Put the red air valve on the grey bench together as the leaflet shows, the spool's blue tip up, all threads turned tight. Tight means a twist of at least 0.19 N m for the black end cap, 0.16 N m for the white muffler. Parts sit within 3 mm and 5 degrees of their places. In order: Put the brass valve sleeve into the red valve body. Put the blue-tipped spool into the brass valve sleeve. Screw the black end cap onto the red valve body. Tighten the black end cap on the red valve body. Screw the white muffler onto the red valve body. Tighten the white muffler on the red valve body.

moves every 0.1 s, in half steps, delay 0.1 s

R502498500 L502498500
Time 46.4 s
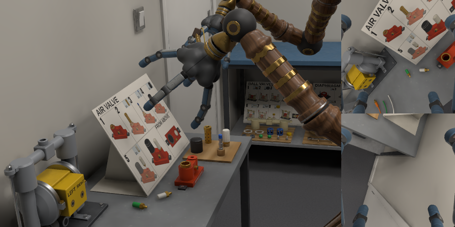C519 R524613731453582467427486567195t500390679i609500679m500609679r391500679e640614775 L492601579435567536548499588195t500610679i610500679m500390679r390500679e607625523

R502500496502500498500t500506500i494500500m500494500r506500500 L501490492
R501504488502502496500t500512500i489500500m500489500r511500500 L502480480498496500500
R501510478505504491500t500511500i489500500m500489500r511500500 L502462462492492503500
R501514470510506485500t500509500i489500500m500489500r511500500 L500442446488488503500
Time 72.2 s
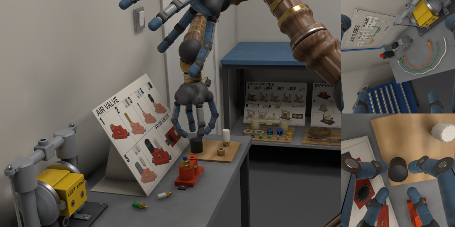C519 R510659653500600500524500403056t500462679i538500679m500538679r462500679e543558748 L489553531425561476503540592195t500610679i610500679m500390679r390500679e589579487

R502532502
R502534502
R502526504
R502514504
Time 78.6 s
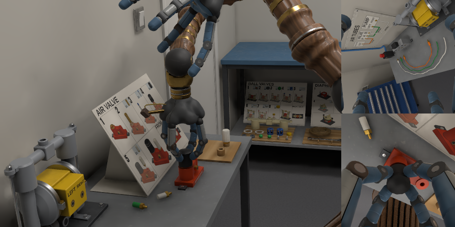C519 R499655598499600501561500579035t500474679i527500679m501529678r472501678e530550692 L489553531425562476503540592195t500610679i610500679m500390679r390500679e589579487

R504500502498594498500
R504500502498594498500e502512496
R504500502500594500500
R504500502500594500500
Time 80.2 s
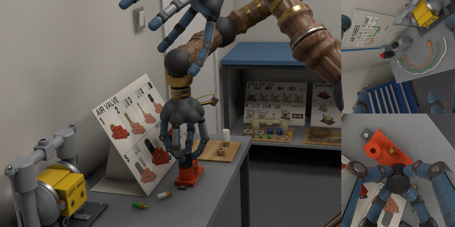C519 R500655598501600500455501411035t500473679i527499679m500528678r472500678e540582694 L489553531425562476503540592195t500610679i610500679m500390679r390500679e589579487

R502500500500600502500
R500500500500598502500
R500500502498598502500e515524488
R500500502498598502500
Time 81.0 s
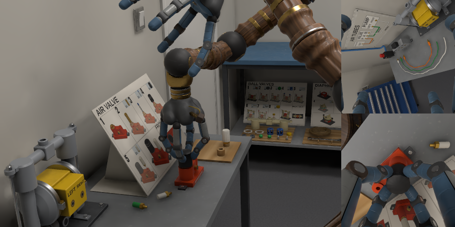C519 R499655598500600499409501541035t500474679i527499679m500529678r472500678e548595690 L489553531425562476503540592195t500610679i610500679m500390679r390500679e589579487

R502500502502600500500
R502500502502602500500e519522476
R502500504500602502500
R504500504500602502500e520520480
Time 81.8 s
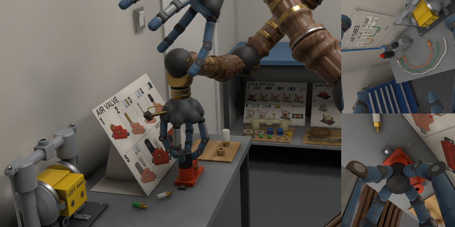C519 R499655598500600499537501593035t500474679i527499679m501529678r472500678e558606682 L489553531425562476503540592195t500610679i610500679m500390679r390500679e589579487

R504498500500528500500e546530442
R504498500500526500500e551528434
R504498500502526502500e552524431
R504498500502526502500e550516432
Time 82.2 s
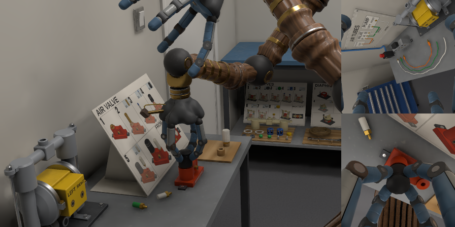C519 R499655598500600499558500581036t500474679i527500679m500529678r471500678e568613672 L489553531425562476503540592195t500610679i610500679m500390679r390500679e589579487

R504498500500526502500e548510432
R506500501500522500500e541504439
R506500501500512500500
hold
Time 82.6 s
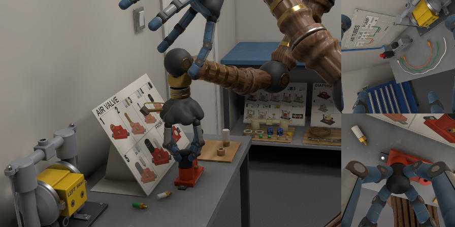C519 R499655598500600499572500569035t500473679i527500679m500529678r472500678e579616658 L489553531425562476503540592195t500610679i610500679m500390679r390500679e589579487

hold
R502498502500500500500
hold
hold
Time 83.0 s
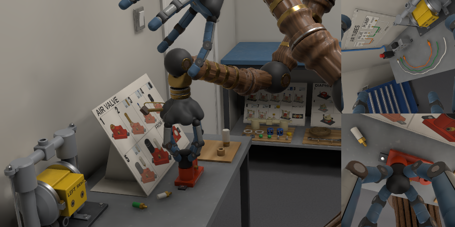C519 R499655598500600500573500568035t500474679i527500679m500529678r471499678e580616657 L489553531425562476503540592195t500610679i610500679m500390679r390500679e589579487

hold
R502498502500500500500
hold
Rm501479489r521500489
hold
Rt500514493i481501490m501482491r518500491
R504498502500496500500t500506498i492500497m500492497r508500497
R506500501500492500500t500499500i501500500m499500500r499500500
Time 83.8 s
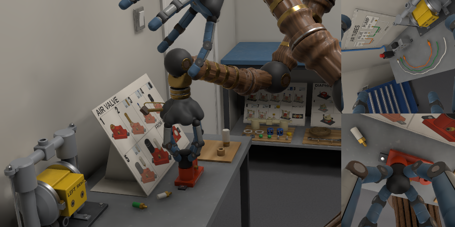C519 R499655598500600500573500568036t500473679i527500679m500529678r471500678e580616657 L489553531425562476503540592195t500610679i610500679m500390679r390500679e589579487

R506500501500490500500t500499500m500501500
R504500502500486500500t500499500i501500500m500502500r498500500
R504500502500458500500t500499500i501500500m500502500r498500500
R504500502500422500500t500496499i504500499m500505500r495500500
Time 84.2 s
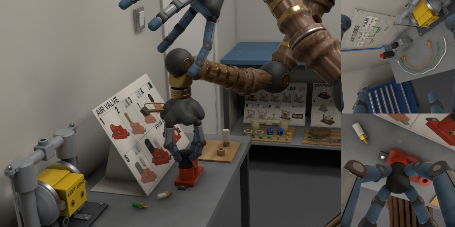C519 R499655598500600500564500577040t500471680i530500679m500531679r469499679e580616658 L489553531425562476503540592195t500610679i610500679m500390679r390500679e589579487

R502500502500404498500t500492499i508500499m500507500r494501500
R502498502500400498500t500492499i508500499m500505500
R500498502498400500500t500496500i505500500
R500498502498400500500i501500500
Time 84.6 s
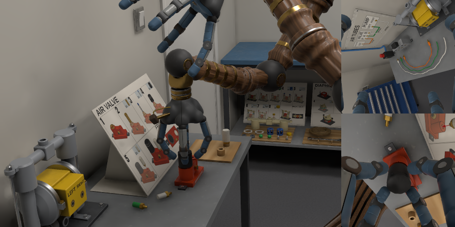C519 R499655598500600501497499600054t500462679i537500678m500537679r464500679e577616661 L489553531425562476503540592195t500610679i610500679m500390679r390500679e589579487

R502498502500400500500t500501500
R502498502500400498500e474488523
R502498502500400498500
R500496504498400498500
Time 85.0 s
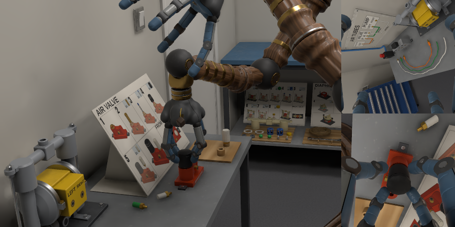C519 R499655598500600501427499569054t500463679i537500678m500537679r463500679e573615666 L489553531425561476503540592195t500610679i610500679m500390679r390500679e589579487

R502496502498400498500
R502498502500398500500
R502498502500396500500
R500498502500396500500e471482524
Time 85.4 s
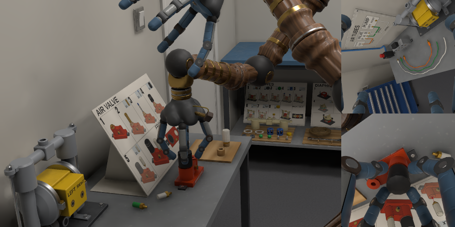C519 R500655598500600501400500497054t500463679i537500678m500537679r463500679e569613671 L489553531425561476503540592195t500610679i610500679m500390679r390500679e589579487

R500498502500396498500
R502498504500396498500
R502496502498396498500
R502498502498398498500
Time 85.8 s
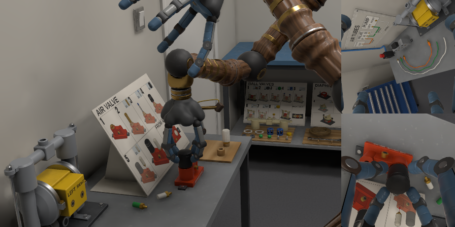C519 R499655598500600501433500425054t500463679i537500678m500537679r463500679e563610677 L489553531425562476503540592195t500610679i610500679m500390679r390500679e589579487

R502498502500400500500
R502498502500400500500
R500498502500400500500
R500496502500400500500e472472519
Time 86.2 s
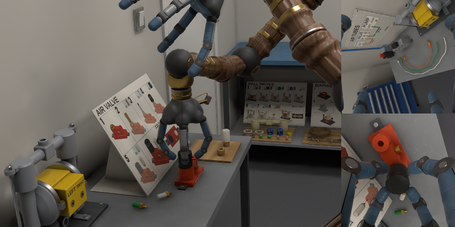C519 R499655598500600501506501400054t500463679i537500678m500537679r463500679e559607681 L489553531425561476503540592195t500610679i610500679m500390679r390500679e589579487

R502498502500400498500
R502498504500400498500
R502498502498400498500
R502496502498402500500
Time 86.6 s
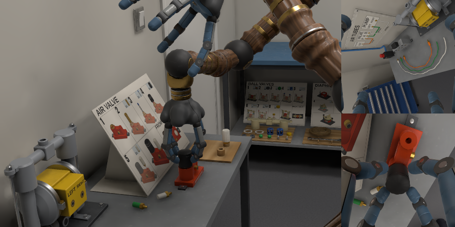C519 R499655598500600501574500433054t500463679i537500678m500537679r463500679e553602686 L489553531425561476503540592195t500610679i610500679m500390679r390500679e589579487

R502496502498402500500
R502498502500400500500e475466513
R500496502500400500500e462446519
R502498502500400498500
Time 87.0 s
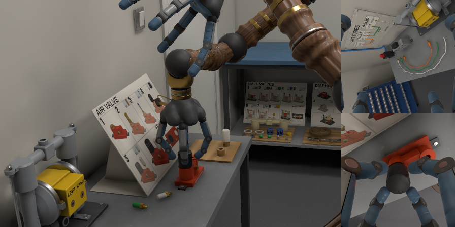C519 R500655598500600501600500504054t500463679i537500678m500537679r463500679e549596690 L489553531425561476503540592195t500610679i610500679m500390679r390500679e589579487

R500498504500400498500e475460511
R502496502498402500500
R502494502498404500500e479462508
R502498502500424498500e477452507
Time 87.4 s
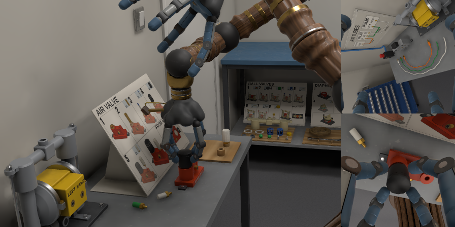C519 R499655598499600500569500572054t500463679i537500678m500537679r463500679e543586693 L489553531425562476503540592195t500610679i610500679m500390679r390500679e589579487

R500498502500462498500
hold
R502498502498500500500
hold
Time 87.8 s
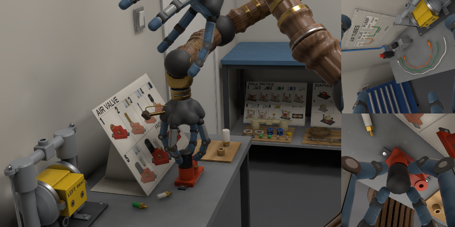C519 R499655598500600501548499588054t500463679i537500678m500537679r463500679e539580694 L489553531425562476503540592195t500610679i610500679m500390679r390500679e589579487

hold
R502498502500504500500t500505500i496500500m500495500r504500500
R502498502500506500500
R502498502500506500500t500505500r504500500
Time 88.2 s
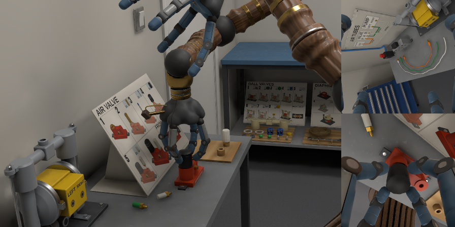C519 R499655598500600500549500587050t500465679i535500678m500535679r465500679e539581695 L489553531425561476503540592195t500610679i610500679m500390679r390500679e589579487

Rt500505500i496500500m500495500r505500500
R502498502500504500500t500505500m500495500r505500500
R504498502500506500500t500505500i496500500m500495500r505500500
R504498502500510500500t500499500i496500501m500500499r505500500
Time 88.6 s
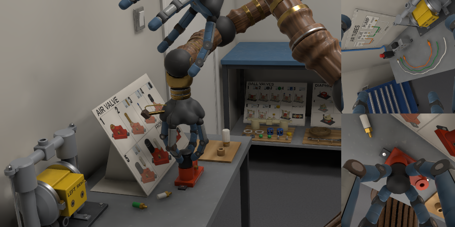C519 R499655598500600500552500585040t500471679i531500678m500530679r470500679e540581695 L489553531425562476503540592195t500610679i610500679m500390679r390500679e589579487

R502500502500520500500t500502499i499500500m500498499r501500499
R502500502500550500500t500508496i492500496m500490495r508500496
R502498502500580500500t500514494i484500492m500482492r516499492e509516493
R502498502500594502500t500516492i479501489m499477489r521499489
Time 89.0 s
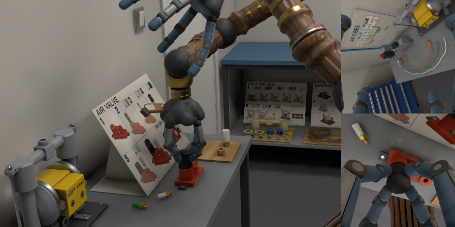C519 R499655598501600500575499567037t500472679i530499678m501529678r472501678e541583694 L489553531425562476503540592195t500610679i610500679m500390679r390500679e589579487

R502496502500598502500
R502496502500600500500
R502496502500600500500
R502496502500600500500m499479490e515520486
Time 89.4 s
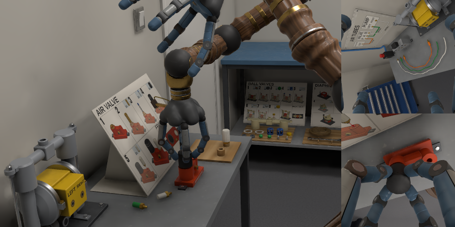C519 R499656598500600500600500497036t500472679i529499678m501528678r473501678e544589693 L489553531425562476503540592195t500610679i610500679m500390679r390500679e589579487

R504496502500600500500
R504496502500600500500
R504496502502600500500
R504496502502598500500r519498490
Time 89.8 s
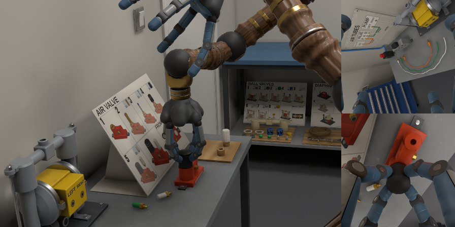C519 R499656598500600499569499428036t500472679i528499678m500528678r473500678e548595691 L489553531425562476503540592195t500610679i610500679m500390679r390500679e589579487

R504496502500598502500
R504496502500600502500e516520482
R504496502500600500500
R504496502500598500500
